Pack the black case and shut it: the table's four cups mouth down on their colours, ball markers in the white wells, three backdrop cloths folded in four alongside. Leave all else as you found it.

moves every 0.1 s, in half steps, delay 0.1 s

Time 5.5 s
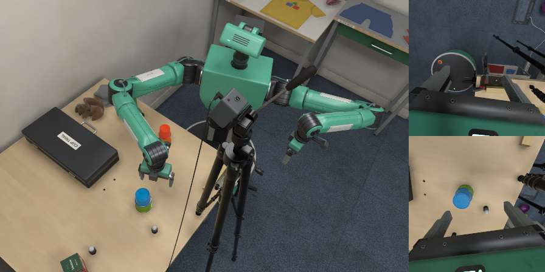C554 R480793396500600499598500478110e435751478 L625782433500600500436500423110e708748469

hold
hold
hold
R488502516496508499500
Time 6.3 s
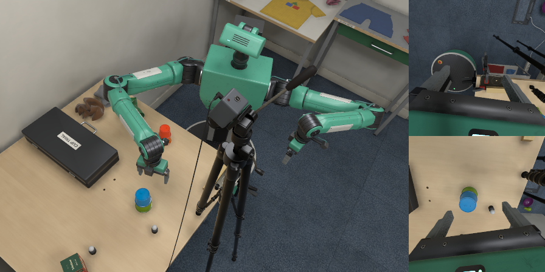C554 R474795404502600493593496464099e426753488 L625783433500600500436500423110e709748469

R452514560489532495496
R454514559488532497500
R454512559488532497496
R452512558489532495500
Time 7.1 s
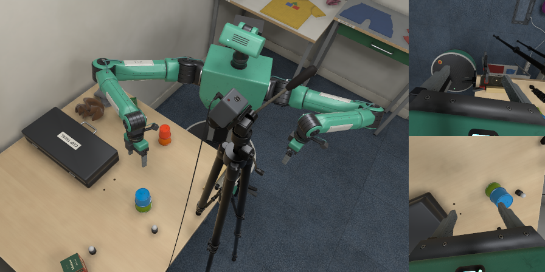C554 R454801428501597475566481427082e408761522 L625783433500600500436500423110e708749469

R452514560488532497496
R452512560489532495500
R452512560489532495496
R452512560489532495500
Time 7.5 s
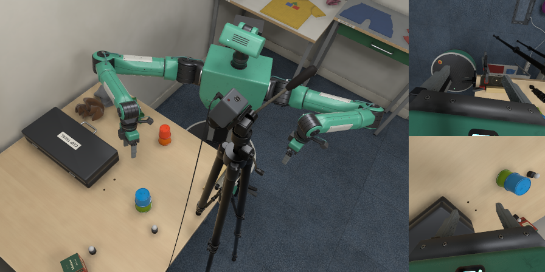C554 R443804440497595468547473416074e405767541 L625782433500600500436500423110e708749469

R450512560488534497496
R450512560488534497500
R452512558488532497495
R452512560489532495500
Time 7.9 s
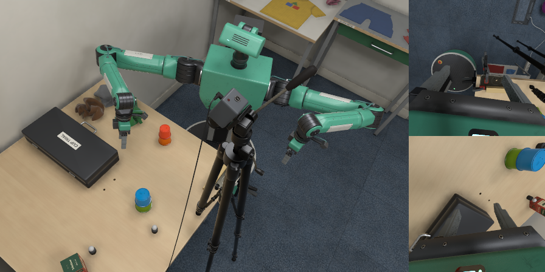C554 R433807453491592461525464410065e405773559 L625782433500600500436500423110e708749469

R452512560489532495496
R450512562488532497500
R452512560488532497496
R452512560488532497500e528530577
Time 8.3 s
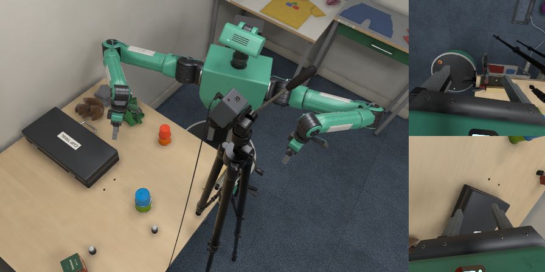C554 R422810465484588456502456410057e409778578 L625782433500600500436500423110e708749469

R452512560488532497496e531532574
R450512560487532495500e536530577
R450512562487534495495e539526574
R450512562488534497500e539524566
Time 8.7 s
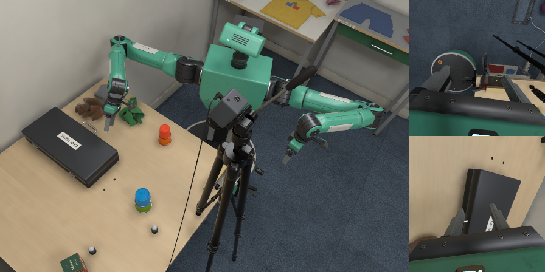C554 R412813477476585453480448417048e417785594 L625782433500600500436500423110e708748468

R451514562488532497495e542526562
R450518560488530497500e545524561
R448526559488526497492e547524559
R447536557486520499500e552526556
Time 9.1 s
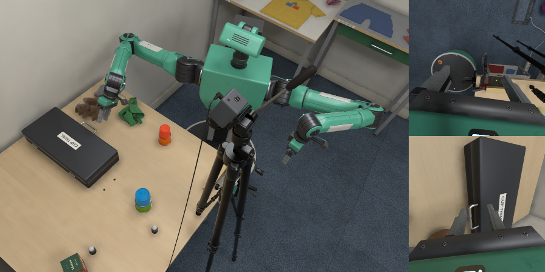C554 R401817490468582452462442428035e426790607 L625782433500600500436500423110e708748468

R447544555485514500495e556528557
R455540547487510501500e547522543
R467532535491506502500e535518532
R481518518
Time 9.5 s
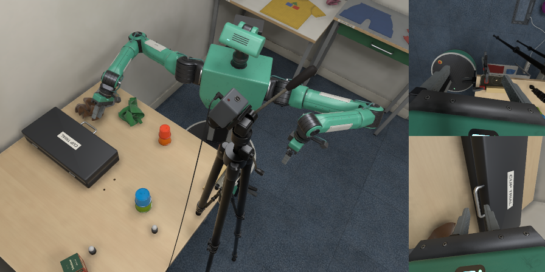C554 R392826499464577448456436436030e436795617 L625782433500600500436500423110e708748468

hold
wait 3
R501498502
R501496502
R503496503
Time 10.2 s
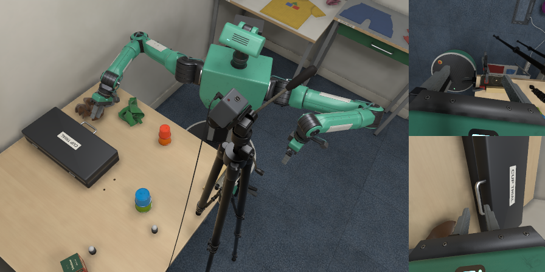C554 R391827500463577447457436437030e437795617 L625782433500600500436500423110e708748468

hold
R501498502
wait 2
R495506495498500500497
R489514485
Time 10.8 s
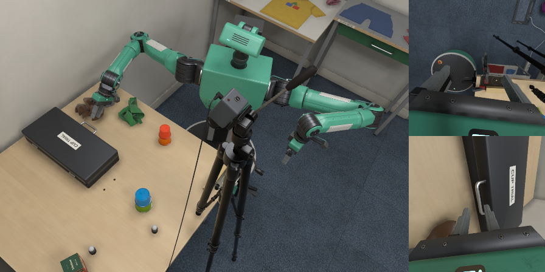C554 R391826500463577447457436437030e437795617 L625782433500600500436500423110e708748468

R484524475498502500495
R483530471
R484528475e478504474
R488524481
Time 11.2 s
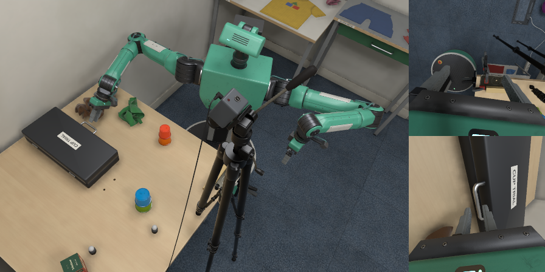C554 R387832494463576447456436438024e432795613 L625782433500600500436500423110e708748468

R489522485500500500500
R491520485
R493516488
R494512490
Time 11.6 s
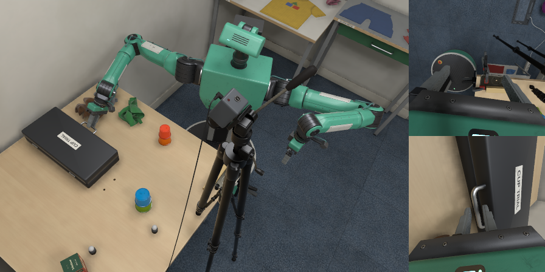C554 R385837491463577447456436438024e429794609 L625782433500600500436500423110e708748468

hold
R500500500
hold
hold
R500498502500500500492
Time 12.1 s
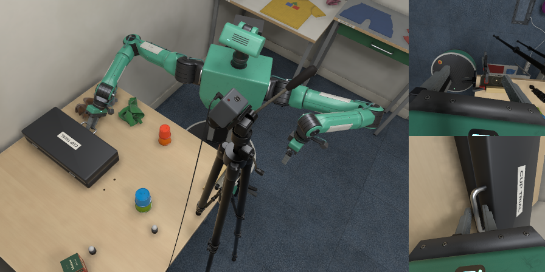C554 R384838490463577447456436438024e429794609 L625782433500600500436500423110e708748468

hold
hold
R502498500500500500494
hold
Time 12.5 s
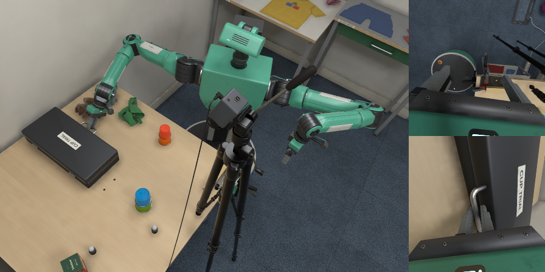C554 R384838490463577447456436438010e429794609 L625782433500600500436500423110e708748468

R502498500500500500496
hold
hold
hold
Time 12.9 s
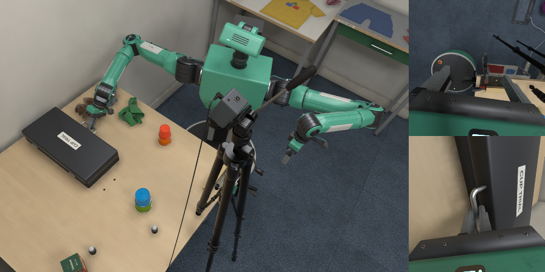C554 R384838490463577447456436437010e428794609 L625782433500600500436500423110e708748468

hold
R504494501
R504490501
R504484499
R504476499
R502470499500500500500e497502495
R501466496e494502490
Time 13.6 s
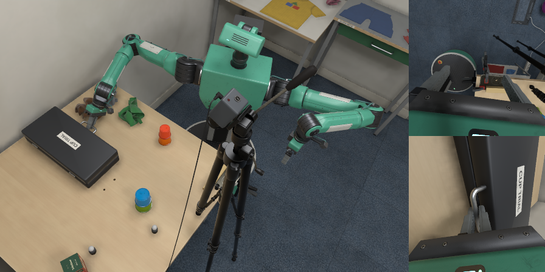C554 R384836490464577448456436437010e428794608 L624782433500600500436500423110e708748468

R500460494500502498500e490496489
R498458493e489494487
R496454491e489494487
R493450488500502500500e485494484
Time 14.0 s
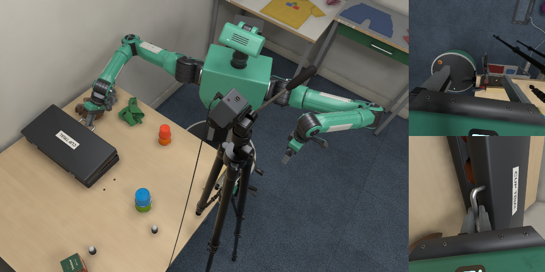C554 R383829489465578449455438436010e426793606 L625782433500600500436500423110e708748468

R491448485e483492479
R490448483500502500500e480490474
R488450481500502500500e480490474
R487452478500502498500e478490472
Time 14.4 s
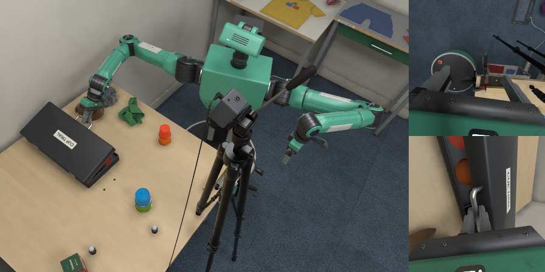C554 R381819486465579450455439435010e423791602 L625782433500600500436500423110e708748468

R485454478e477486467
R484456475500502500500e476490463
R482456473502502500500
R480458472
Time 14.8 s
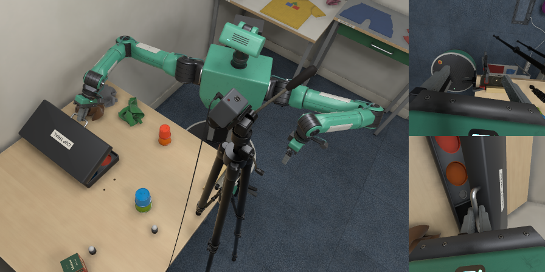C554 R379810482466580451454440434010e418789595 L625782433500600500436500423110e708748468

R481462470500502498500
R482466473500502498500
R486478480
hold
